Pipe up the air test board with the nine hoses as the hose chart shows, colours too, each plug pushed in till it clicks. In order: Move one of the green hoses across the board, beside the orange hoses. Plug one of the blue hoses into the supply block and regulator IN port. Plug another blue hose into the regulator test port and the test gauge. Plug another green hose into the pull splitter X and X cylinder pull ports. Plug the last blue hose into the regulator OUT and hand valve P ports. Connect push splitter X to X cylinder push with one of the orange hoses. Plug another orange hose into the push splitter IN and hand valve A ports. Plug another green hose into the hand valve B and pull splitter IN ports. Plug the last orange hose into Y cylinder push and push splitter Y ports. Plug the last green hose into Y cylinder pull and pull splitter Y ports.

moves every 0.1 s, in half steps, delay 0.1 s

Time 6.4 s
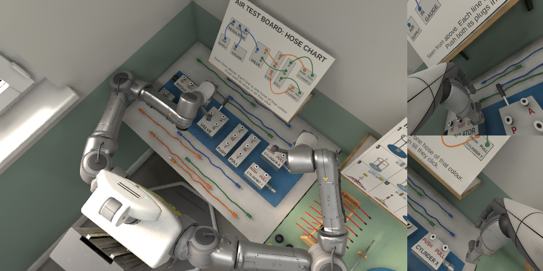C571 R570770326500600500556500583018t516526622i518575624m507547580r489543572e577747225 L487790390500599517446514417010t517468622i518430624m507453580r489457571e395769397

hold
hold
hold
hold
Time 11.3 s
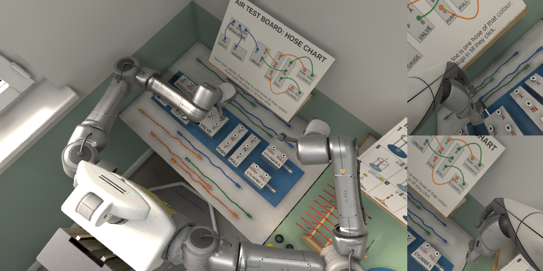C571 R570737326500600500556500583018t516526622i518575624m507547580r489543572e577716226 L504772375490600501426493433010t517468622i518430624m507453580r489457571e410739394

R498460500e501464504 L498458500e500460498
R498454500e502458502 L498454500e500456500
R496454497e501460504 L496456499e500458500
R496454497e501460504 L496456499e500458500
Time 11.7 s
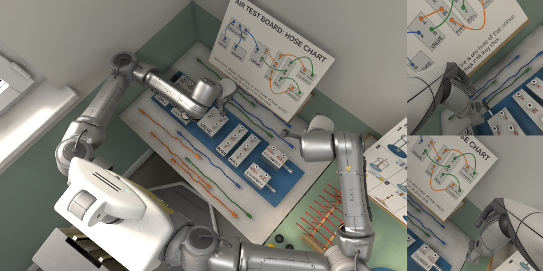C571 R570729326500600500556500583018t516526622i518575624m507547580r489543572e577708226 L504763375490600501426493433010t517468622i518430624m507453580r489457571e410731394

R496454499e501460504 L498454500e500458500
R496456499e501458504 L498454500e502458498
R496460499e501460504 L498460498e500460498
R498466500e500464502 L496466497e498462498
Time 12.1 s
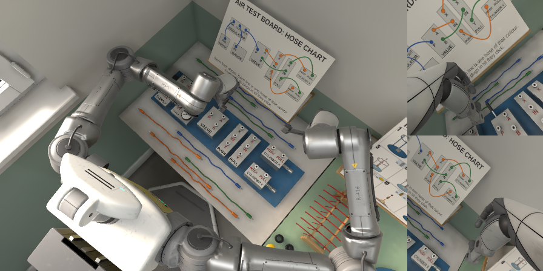C571 R570720326500600500556500583018t516526622i518575624m507547580r489543572e577699226 L504755375490600501426493433010t517468622i518430624m507453580r489457571e410722394

R496476499e500476502 L496476499e498474500
R496486499
hold
hold
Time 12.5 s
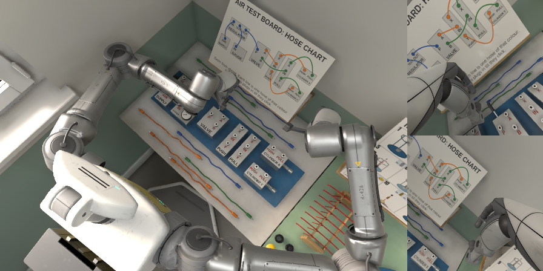C571 R570716326500600500556500583018t516526622i518575624m507547580r489543572e577694225 L504751375490600501426493433010t517468622i518430624m507453580r489457571e409717393

hold
hold
hold
R494500499502500502500
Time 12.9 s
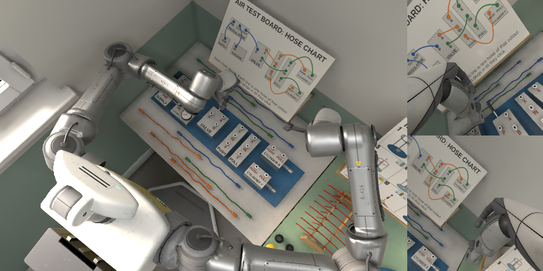C571 R570716326500600500556500583018t516526622i518575624m507547580r489543572e577694225 L504751375490600501426493433010t517468622i518430624m507453580r489457571e409717393

R483506503504502509500e500504500
R464514507510504520500e499504494
R443520509516506534500e497502483
R421526509521510549500e495502473
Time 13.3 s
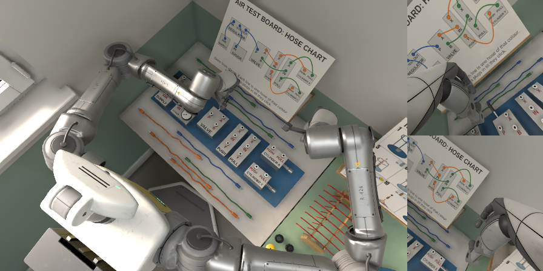C571 R565718328490599505557502582018t516526622i518575624m507547580r489543572e576694224 L504751375490600501426493433010t517468622i518430624m507453580r489457571e409717393

R405524508522516563500e495500464 Le500500500
R395518508523526580500e492498460
R393506506522536596500e488500455 Le502502500
R402490503517546609500e487496451
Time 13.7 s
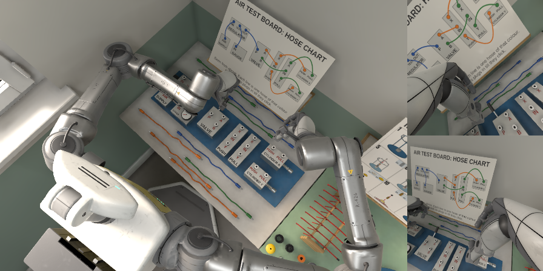C571 R544723330448582524564519575018t516526622i518575624m507547580r489543572e575693217 L504751375490600501426493433010t517468622i518430624m507453580r489457571e409717393

R422476503513556623500e486496446
R452468505507566630500e484492446
R491468506501576633500e484486448
R530480504495582629500e480486455
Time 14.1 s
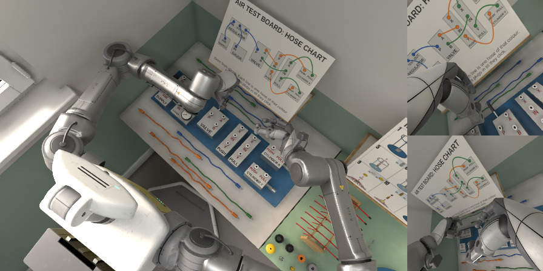C571 R529715333421518558553568551018t516526622i518575624m507547580r489543572e572690206 L504751375490600501426493433010t517468622i518430624m507453580r489457571e409716393

R564494498492586625500e482486456 L498496500
R586518488492586617500e480486466
R596532476492584604500e483480470
R597552464491580588500e486484479
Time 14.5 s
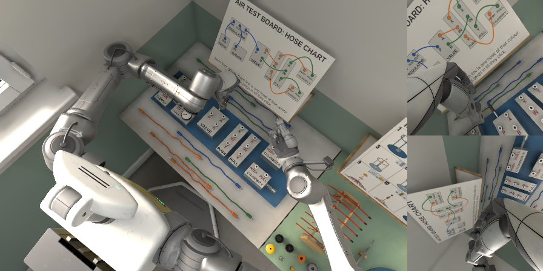C571 R546714333475473593502596528018t516526622i518575624m507547580r489543572e568686197 L504751375490600501426493433010t517468622i518430624m507453580r489457571e409716393

R585550460493570570500e488486479
R570550456492558553500e490484488
R550538463495542538500
R527522475498526522500
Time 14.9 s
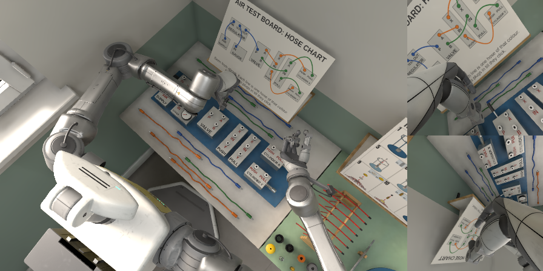C571 R565724326530480593470591530018t516526622i518575624m507547580r489543572e565682192 L504751375490600501426493433010t517468622i518430624m507453580r489457571e409717393

hold
hold
hold
hold
R500492500502504502500
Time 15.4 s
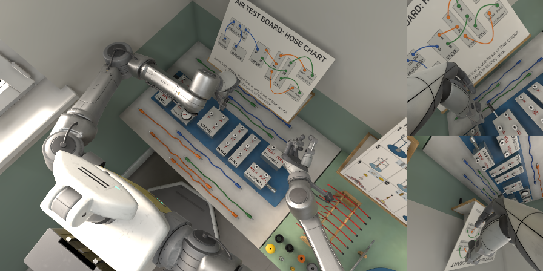C571 R568726324539482591467589531018t516526622i518575624m507547580r489543572e565681192 L504751375490600501426493433010t517468622i518430624m507453580r489457571e409716393

R508480510507510505500
R519462520514518511500
R527446530523526519500
R534432535530534526500
